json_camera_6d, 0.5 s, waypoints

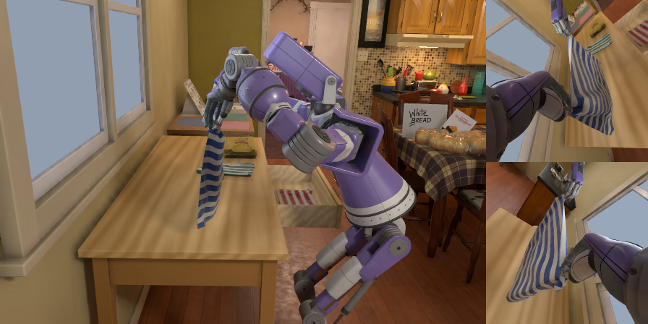R -88 -230 1592, -28 92 29, -31 20 -93, 0, tips 16 42 123, 21 57 125, 4 56 125, -13 52 122. L -81 -106 1203, -28 92 28, 35 37 -86, 0, tips 16 -43 122, 21 -59 125, 4 -58 124, -13 -55 122. Base. Camera 1450, 2 -95 -30
{"right": {"position": [-0.088, -0.230, 1.592], "rotation": [0.908, 0.349, -0.232, -0.314, 0.199, -0.928], "gripper": 0.000, "thumb": [0.016, 0.042, 0.123], "index": [0.021, 0.057, 0.125], "middle": [0.004, 0.056, 0.125], "ring": [-0.013, 0.052, 0.122]}, "left": {"position": [-0.081, -0.106, 1.203], "rotation": [0.896, 0.142, 0.421, 0.346, 0.372, -0.861], "gripper": 0.000, "thumb": [0.016, -0.043, 0.122], "index": [0.021, -0.059, 0.125], "middle": [0.004, -0.058, 0.124], "ring": [-0.013, -0.055, 0.122]}, "base": [0.000, 0.000, 0.000]}

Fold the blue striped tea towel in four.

{"right": {"position": [-0.091, -0.227, 1.592], "rotation": [0.811, 0.387, -0.440, -0.515, 0.114, -0.849], "gripper": 0.000, "thumb": [0.017, 0.053, 0.118], "index": [0.020, 0.048, 0.122], "middle": [0.004, 0.053, 0.123], "ring": [-0.013, 0.052, 0.122]}, "left": {"position": [-0.085, -0.106, 1.205], "rotation": [0.791, 0.051, 0.610, 0.546, 0.393, -0.740], "gripper": 0.000, "thumb": [0.017, -0.053, 0.118], "index": [0.020, -0.050, 0.122], "middle": [0.004, -0.056, 0.123], "ring": [-0.013, -0.055, 0.122]}, "base": [0.000, 0.000, 0.000]}
